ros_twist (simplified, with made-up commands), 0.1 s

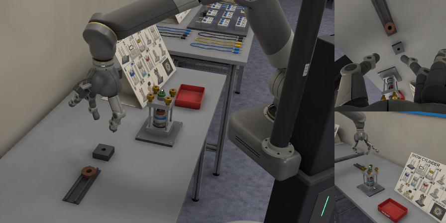R 292 534 184, 3 0 -100, 96 28 3, 57, tips 0 -41 176, 30 123 159, 0 39 178, -30 125 157. Base. Camera -653 909 824, 72 -46 -51, -51 -86 6

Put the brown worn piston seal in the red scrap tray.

twist: {linear: {x: -0.043, y: 0.144, z: -0.179}, angular: {x: 0.04, y: -0.01, z: 0.84}}
gripper: {position: 0.058}
thumb: {thumb_x: 0.000, thumb_y: 0.000, thumb_z: 0.000}
index: {index_x: 0.000, index_y: 0.000, index_z: 0.000}
middle: {middle_x: 0.000, middle_y: 0.000, middle_z: 0.000}
ring: {ring_x: 0.000, ring_y: 0.000, ring_z: 0.000}
cmd_vel: {linear: {x: 0.000, y: 0.000}, angular: {z: 0.00}}
